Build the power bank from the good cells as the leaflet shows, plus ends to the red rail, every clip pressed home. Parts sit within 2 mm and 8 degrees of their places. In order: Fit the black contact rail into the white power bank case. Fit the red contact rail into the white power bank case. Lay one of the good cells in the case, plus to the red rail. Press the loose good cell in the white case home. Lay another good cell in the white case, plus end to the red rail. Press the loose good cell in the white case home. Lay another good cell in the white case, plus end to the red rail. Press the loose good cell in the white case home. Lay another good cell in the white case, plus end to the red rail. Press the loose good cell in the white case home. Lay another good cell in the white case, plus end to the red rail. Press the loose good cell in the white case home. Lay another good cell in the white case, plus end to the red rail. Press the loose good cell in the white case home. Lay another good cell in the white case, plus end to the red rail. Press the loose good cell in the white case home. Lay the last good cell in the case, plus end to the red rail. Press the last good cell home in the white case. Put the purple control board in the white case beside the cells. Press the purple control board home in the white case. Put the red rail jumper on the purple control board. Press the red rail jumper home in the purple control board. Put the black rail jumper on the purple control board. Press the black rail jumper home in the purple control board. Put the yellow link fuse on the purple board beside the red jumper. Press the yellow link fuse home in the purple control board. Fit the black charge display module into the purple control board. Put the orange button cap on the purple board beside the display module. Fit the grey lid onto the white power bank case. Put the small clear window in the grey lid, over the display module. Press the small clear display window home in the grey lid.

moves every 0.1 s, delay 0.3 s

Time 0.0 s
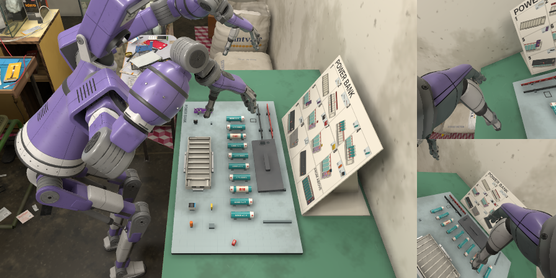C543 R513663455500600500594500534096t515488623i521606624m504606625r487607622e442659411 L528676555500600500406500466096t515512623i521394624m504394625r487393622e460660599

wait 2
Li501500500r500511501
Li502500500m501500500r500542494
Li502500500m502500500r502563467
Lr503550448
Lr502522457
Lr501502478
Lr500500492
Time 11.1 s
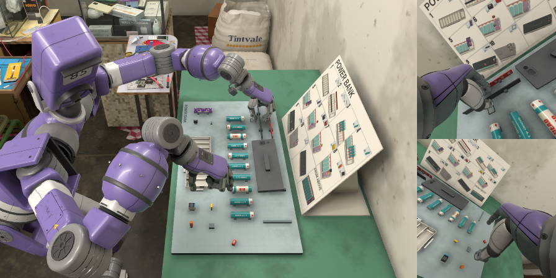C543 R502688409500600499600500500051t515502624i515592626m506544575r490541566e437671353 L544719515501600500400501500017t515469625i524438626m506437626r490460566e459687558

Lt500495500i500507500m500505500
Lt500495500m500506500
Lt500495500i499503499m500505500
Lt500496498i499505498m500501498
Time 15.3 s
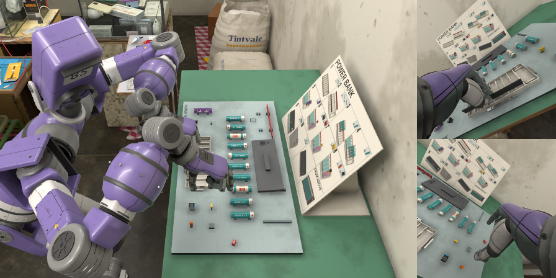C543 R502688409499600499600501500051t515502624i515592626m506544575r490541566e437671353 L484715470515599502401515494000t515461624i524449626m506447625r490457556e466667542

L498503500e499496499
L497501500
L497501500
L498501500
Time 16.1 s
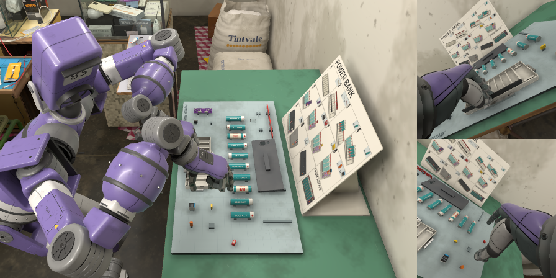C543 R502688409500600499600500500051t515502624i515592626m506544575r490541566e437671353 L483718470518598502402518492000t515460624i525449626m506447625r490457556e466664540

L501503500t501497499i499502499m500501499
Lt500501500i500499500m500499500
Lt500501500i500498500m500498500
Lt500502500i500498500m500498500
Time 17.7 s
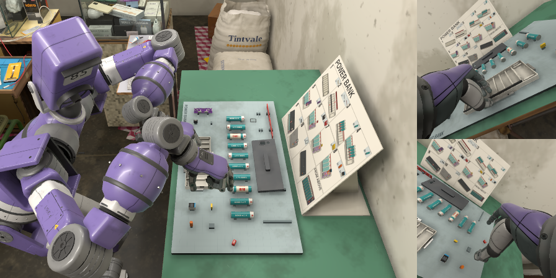C543 R502688409500600499600500500051t515502624i515592626m506544575r490541566e437671353 L483718470517598502402518492012t515467624i523439625m507440625r490460565e466665540

L543496527499502503500e485505531
L545500528499502503500
L546501529500501503500
L546500529500501502500
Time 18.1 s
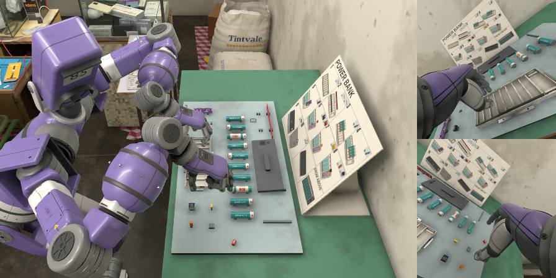C543 R502688409500600499600500500051t515502624i515592626m506544575r490541566e437671353 L493711476515599502401515493017t515469624i523438625m507437625r490460566e461663549

L546500528499502502500e494507511
L546500528499502503500e497505506
L546500529500501503500e500506502
L545500528500501502500e503504497
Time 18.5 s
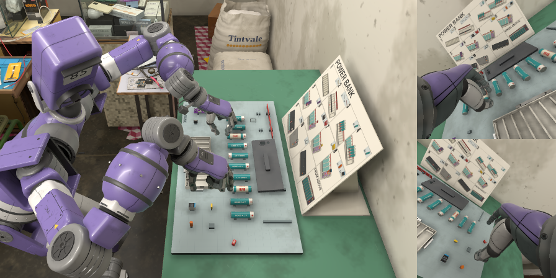C543 R502688409500600499600500500051t515502624i515592626m506544575r490541566e437671353 L513711489510599501401510495017t515469624i523438625m507437625r490460566e457668559

L546501527500502502500e506505493
L545500527500502502500e509503488
L541501525500501502500
L534506520500501501500
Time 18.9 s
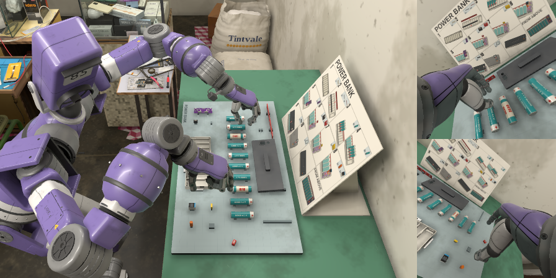C543 R502688409500600499600500500051t515502624i515592626m506544575r490541566e437671353 L532711502505600501400505497017t515469624i523438625m507437625r490460566e457670559

L526510514500501501500
L514513507
L505512502
L500507500
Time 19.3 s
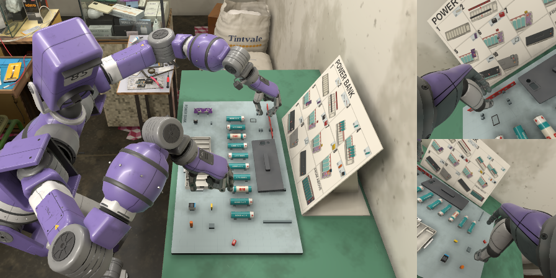C543 R502688409500600499600500500051t515502624i515592626m506544575r490541566e438671353 L549712513501600500400501500017t515469624i523438625m507437625r490460566e461672553

hold
L500501499
hold
hold
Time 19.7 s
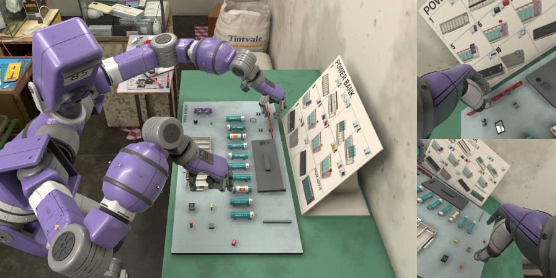C543 R502688409500600499600500500051t515502624i515592626m506544575r490541566e438671353 L553716515501600500400501500017t515469624i523438625m507437625r490460566e463674552

hold
L500505500
L499509499
L499510500
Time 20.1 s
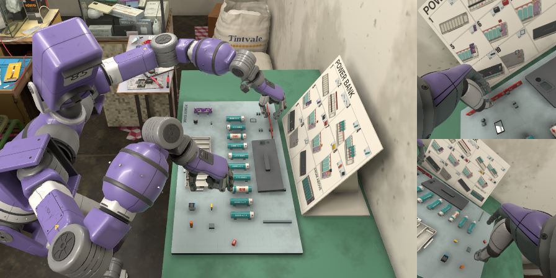C543 R502688409500600499600500500051t515502624i515592626m506544575r490541566e438671353 L553716515501600500400501500017t515469624i523438625m507437625r490460566e463674552

L500506500t500497500i500503500m500502500
L500504500t500495500i500505500m500504500
L500502500t500495500i500505500m500504500
Lt500496500i500505500m500505500
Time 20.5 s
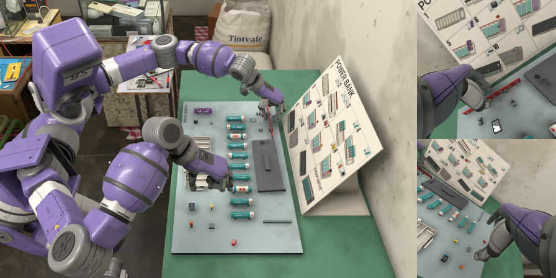C543 R502688409500600499600500500051t515502624i515592626m506544575r490541566e438671353 L553720515501600500400501500017t515469624i523438625m507437625r490460566e463676552

L500501500t500496500i500505500m500505500
Lt500496500i500506500m500505500
Lt500496500i500505500m500505500
Lt500499500i500501499m500505500
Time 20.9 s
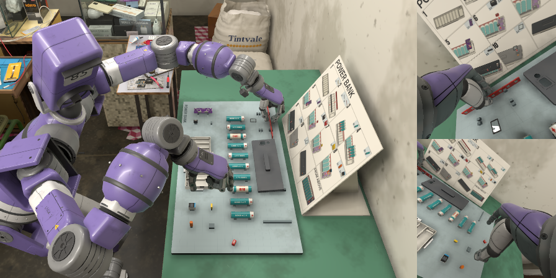C543 R502688409500600499600500500051t515502624i515592626m506544575r490541566e438671353 L553720515501600500400501500006t515464624i524443626m507441625r490460566e463676552

Lt500496498i499503498m499501499
Lt501491497i499505498m499501498r500500498
L500500500t501487495i499506498m499503497r500500497
Lt501489496
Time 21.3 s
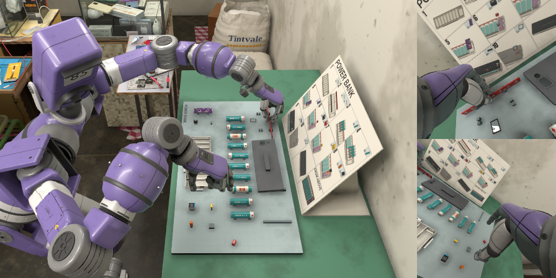C543 R502688409500600499600500500051t515502624i515592626m506544575r490541566e438671353 L553720515501600500400501500000t515462625i524447626m507447626r490460566e463676552

Li498507497m500504498r500500497
Lr500500497
L500497500
L500494500r500499497
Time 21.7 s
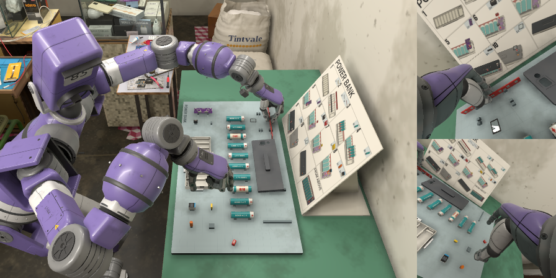C543 R502688409500600499600500500051t515502624i515592626m506544575r490541566e438671353 L553721515501600500400501500000t515460624i524447626m506447624r490460563e463676552

L500489500
L498484498
L490479492r500499498
L479478484e493485507
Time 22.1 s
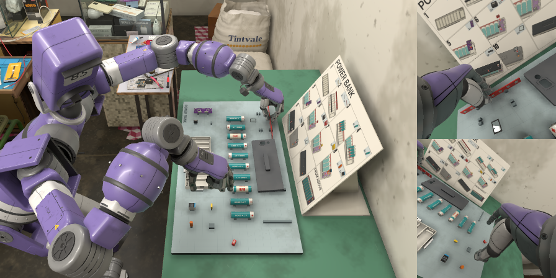C543 R502688409500600499600500500051t515502624i515592626m506544575r490541566e438671353 L553719515501600500400501500000t515460624i524448625m506447624r490459559e463676552

L469486475500500499500e491488511
L463495469500500498500i498506498r500499499e491491511
L459501467
L459500467500500499500
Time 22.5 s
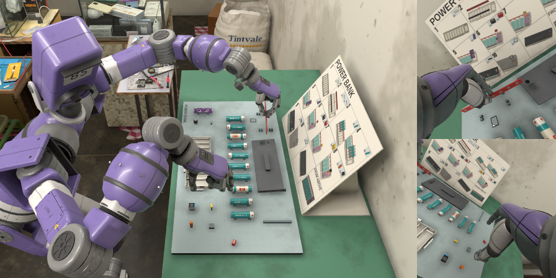C543 R502688409500600499600500500051t515502624i515592626m506544575r490541566e437671353 L548711511501600500400501500000t515460624i524448625m506446624r490458557e461672553

L459499467
L458500467500500499500
L459501467500500499500e503492492
L460501467500500499500e504490490
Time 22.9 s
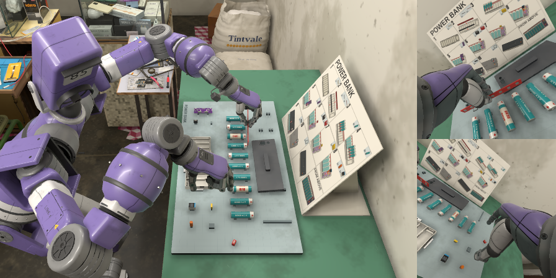C543 R502688409500600499600500500051t515502624i515592626m506544575r490541566e437671353 L530710495505600501400505500000t515460624i523448625m506446624r490457556e458669557

L460500467500500499500e506490486
L463500469
L469503474500500500500
L476507481500501499500
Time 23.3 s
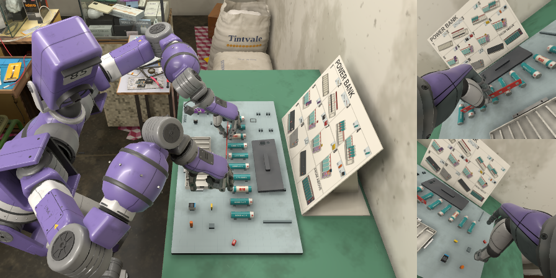C543 R502688409500600499600500500051t515502624i515592626m506544575r490541566e437671353 L512710481508600500400508500000t515460624i523448625m506446624r490457556e459666554

L486509489
L495510496
L499507499500500501500
hold
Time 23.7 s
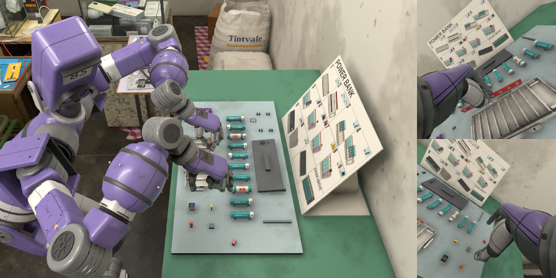C543 R502688409500600499600500500051t515502624i515592626m506544575r490541566e437671353 L501711471509600500400509500000t515460624i523448625m506446624r490457556e463664547

hold
hold
hold
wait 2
L501500501
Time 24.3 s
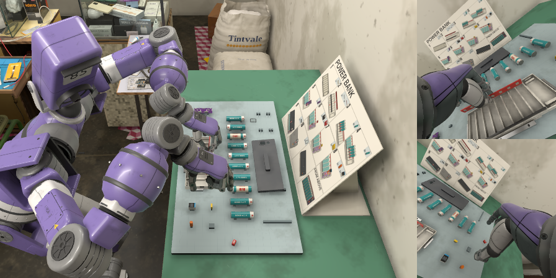C543 R502688409500600499600500500051t515502624i515592626m506544575r490541566e437671353 L499714470509600500400509501000t515460624i523448625m506446624r490457556e464665546

hold
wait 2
L500501500498496501500
L500502500496493502500
L500504500497494502500
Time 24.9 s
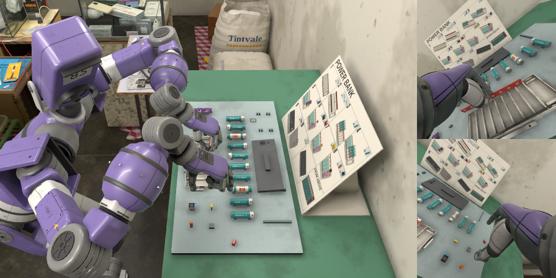C543 R502688409500600499600500500051t515502624i515592626m506544575r490541566e437671353 L499714470509600500400509501000t515460624i523448625m506446624r490457556e463665546

L500506500499498501500
L500506500
L500505500e500500500
L501504500e500499499
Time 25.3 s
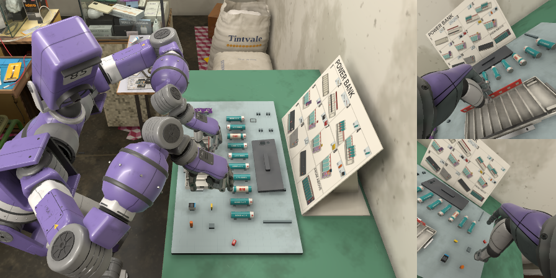C543 R502688409500600499600500500051t515502624i515592626m506544575r490541566e437671353 L499715470507600497400506493000t515460624i523448625m506446624r490457556e464666546

L503501500e500500500
L503500500
L502500500
L501502500
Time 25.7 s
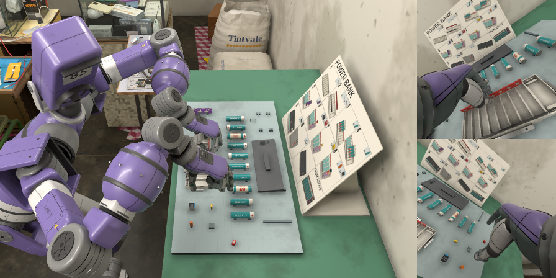C543 R502688409500600499600500500051t515502624i515592626m506544575r490541566e437671353 L500717470507600497400506493000t515460624i523448625m506446624r490457556e464667546

L501503500
L500503500
L499503500t501492497i499505498m500503499
Lt500497499i500502499m500501499
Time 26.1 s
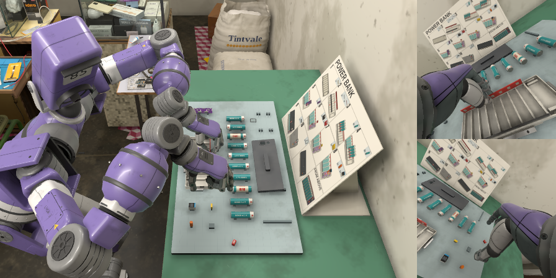C543 R502688409500600499600500500051t515502624i515592626m506544575r490541566e437671353 L501718470506600497400506493000t515460624i523448625m506446624r490457556e464667546

L499501500t500501500i500499500m500499500
Lt500501500i500499500m500499500
L500501500t500502500i500498500m500498500
Lt500502500i500498500m500497500
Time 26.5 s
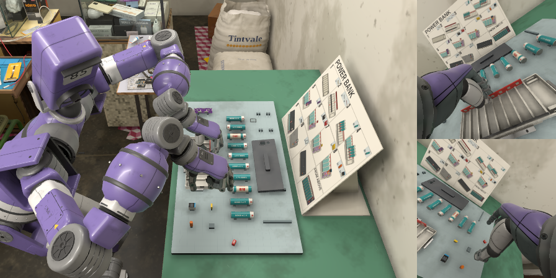C543 R502688409500600499600500500051t515502624i515592626m506544575r490541566e437671353 L500719470506600497400506493000t515461624i524448625m507446625r490457556e464668546

Lt500505500i499496500m500496500
hold
Lt500505500i500498500m500499500
hold
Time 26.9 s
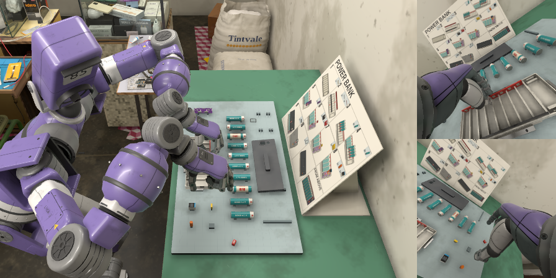C543 R502688409500600499600500500051t515502624i515592626m506544575r490541566e437671353 L500719470507600497400506493002t514462624i524446625m506444625r490457556e464668546

Lt500504501
L500499500
L500495500
L500491500
L500486500t500498500i500497500m500499500r500502504
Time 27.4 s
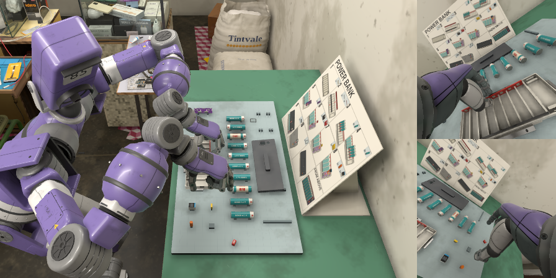C543 R502688409500600499600500500051t515502624i515592626m506544575r490541566e437671353 L500719470507600497400506493009t514466623i523443625m507441625r490457556e464668546

L500483500r500503506
L500486500r500502507
L500491500r500501505
Lr500500504
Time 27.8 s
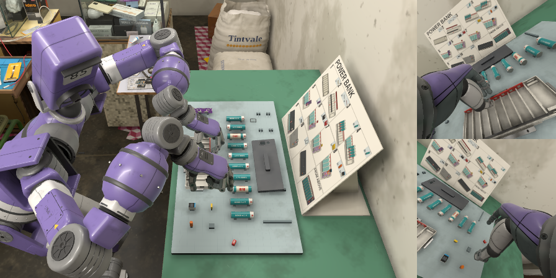C543 R502688409500600499600500500051t515502624i515592626m506544575r490541566e437671353 L500716470506600497400506493012t514469624i524442625m507441625r490457556e464666546

L500499500
hold
hold
hold
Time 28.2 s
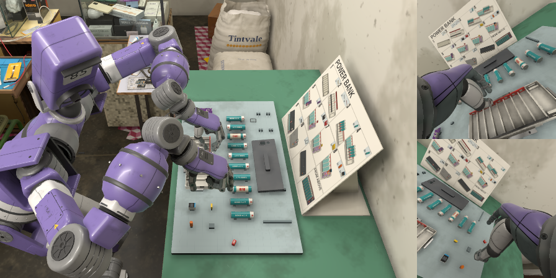C543 R502688409500600499600500500051t515502624i515592626m506544575r490541566e437671353 L500711470507600497400506493011t515467624i524440625m507440625r490460565e463664546

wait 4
Lt500502501i500498501
Lt500511502i500487503m499505496
Lt500526502i497471502m498517476
Lt501537499i494463498m499517460
Lt501534497i494469496m500508460
Li494483496m501500478
Lm501500492
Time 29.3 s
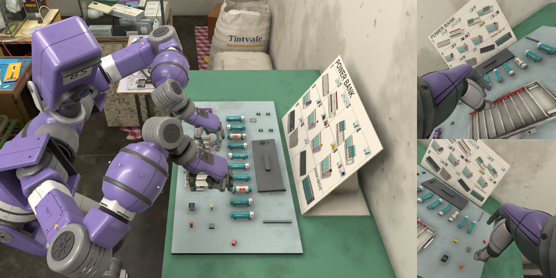C543 R502688409500600499600500500051t515502624i515592626m506544575r490541566e437671353 L500711470507600497400506493021t514473626i524431628m506444621r490460566e463664546

Lm501499496
hold
hold
hold
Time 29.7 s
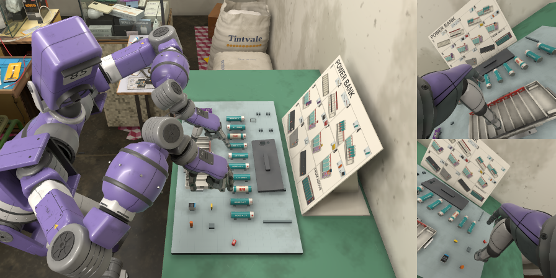C543 R502688409500600499600500500051t515502624i515592626m506544575r490541566e437671353 L500711470507600497400506493070t515511623i516395624m506457577r490460566e463664546

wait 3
L506500503t500492501i500509502e498497503
L513500507500501501500t500486501i500515502
L523500513501502502500t500492502i500509502
L531500518501503503500t500488501i501512501m500500498r500500499
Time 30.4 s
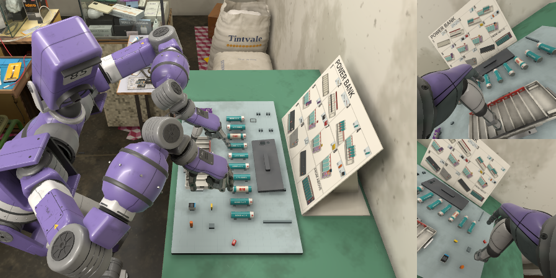C543 R502688409500600499600500500051t515502624i515592626m506544575r490541566e437671353 L500711470507600497400506493072t515512623i515394624m506456574r490460566e463664546

L535500519501503503500t500497500i500502500m499500500r500500501
L537500520502503503500t500500499r500500501
L529505516t499500499i499499499m500500501
L520511512501501501500t500494500i500506500m501500499r500500499e500504502
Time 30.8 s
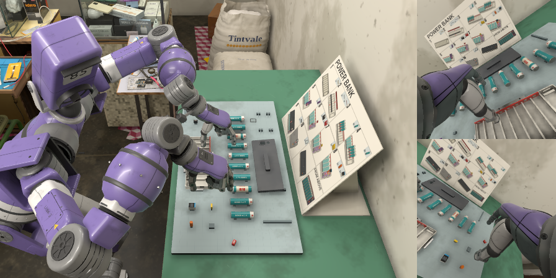C543 R502688409500600499600500500051t515502624i515592626m506544575r490541566e437671353 L507711474504600498400504495055t515501625i515407626m506456574r490460566e462665549

L511512507t500481500i501518500m501500497r500500497
L504509502t500497500i500502500m500501500r500500499
L500506500t500506499i500493499m500500501r500500501
hold
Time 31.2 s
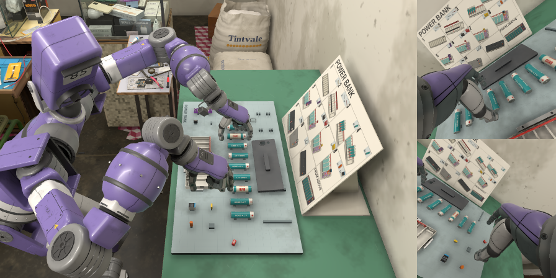C543 R502688409500600499600500500051t515502624i515592626m506544575r490541566e437671353 L522714483499600500400499499046t515496625i515412626m506456574r490460566e462668550

Lt500505500
hold
hold
hold
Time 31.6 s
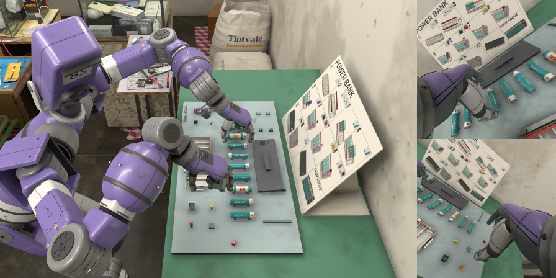C543 R502688409500600499600500500051t515502624i515592626m506544575r490541566e437671353 L523716483499600500400499499043t515493624i515413626m506457574r490460566e462669550

hold
L500505499500501500500
L500509499
L501509500500501500500
L501506500t500499500i500504500
L500505500t500496500i500506500
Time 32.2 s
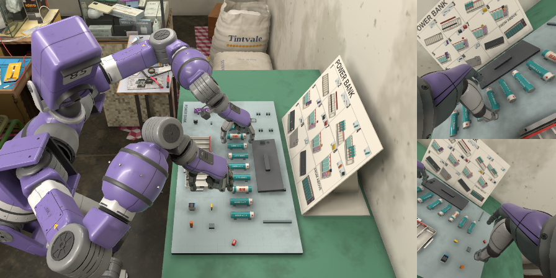C543 R502688409500600499600500500051t515502624i515592626m506544575r490541566e437671353 L523718483499600500400499500047t515496625i515411625m506456574r490460566e462670550

Li500506500
L500501500t500496500i500506500
Lt500499500i500503500
Lt500494500i500508500m500500499r500500499
